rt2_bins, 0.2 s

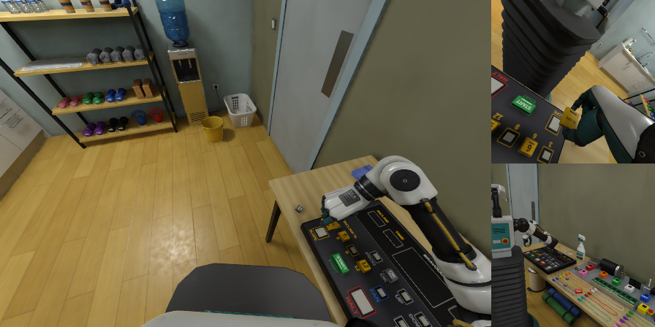R 297 -251 141, 0 0 -100, -34 94 0, 22, tips 15 20 124, 15 70 125, 7 44 63, -10 42 56, -22 42 51. Base. Camera 74 -1 650, 67 4 -75, 5 -100 0

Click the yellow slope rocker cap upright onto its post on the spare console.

0 128 128 126 128 128 128 237 128 128 128 128 128 128 128 128 128 128 128 128 128 128 128 128 128 128
